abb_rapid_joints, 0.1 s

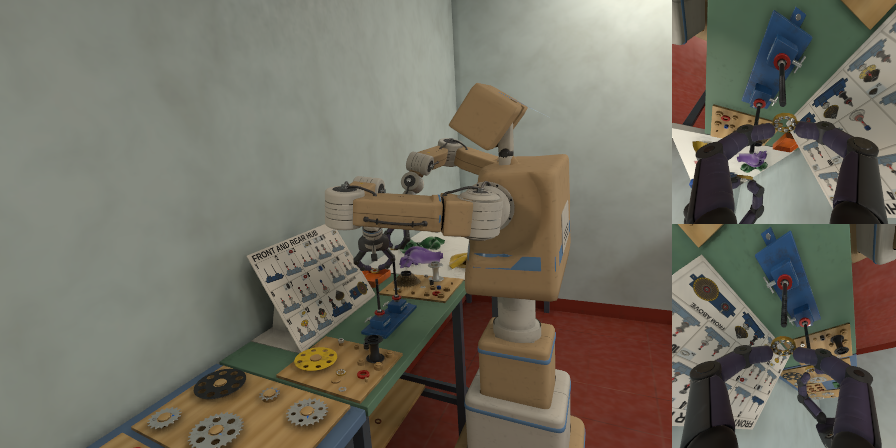R joints 112 23 -99 112 -60 4 33, 401 -58 1036, 22 37 -90, -87 50 0, 20, tips 0 -20 130, 0 17 131. L joints 99 26 -89 112 -69 -4 27, 407 71 1005, 23 -38 -90, 87 50 1, 20, tips 0 20 130, 0 -17 131. Torso joints 519. Base. Camera -199 1174 1426, 54 -81 -20, -84 -53 -11
T_ROB_R: MoveAbsJ [112.2,23.0,-99.0,112.1,-59.8,4.3,33.1], vmax, fine, tool0;
T_ROB_R: g_MoveTo 20.4;
T_ROB_R: Set_thumb [0.0,-19.7,130.3];
T_ROB_R: Set_index [0.0,17.3,130.6];
T_ROB_L: MoveAbsJ [98.9,26.1,-88.6,111.8,-68.5,-3.9,26.6], vmax, fine, tool0;
T_ROB_L: g_MoveTo 20.3;
T_ROB_L: Set_thumb [0.0,19.9,130.2];
T_ROB_L: Set_index [0.0,-17.0,130.8];
Set_torso [519.0];
Set_base [0.0,0.0,0.0];

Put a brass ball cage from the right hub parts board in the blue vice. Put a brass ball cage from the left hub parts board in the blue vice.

T_ROB_R: MoveAbsJ [110.9,21.8,-99.7,110.9,-58.9,2.7,32.6], vmax, fine, tool0;
T_ROB_R: g_MoveTo 5.6;
T_ROB_R: Set_thumb [0.0,-16.4,128.4];
T_ROB_R: Set_index [0.0,11.5,127.8];
T_ROB_L: MoveAbsJ [98.9,26.2,-88.5,111.9,-68.5,-3.9,26.6], vmax, fine, tool0;
T_ROB_L: g_MoveTo 5.5;
T_ROB_L: Set_thumb [0.0,15.4,128.2];
T_ROB_L: Set_index [0.0,-10.5,127.7];
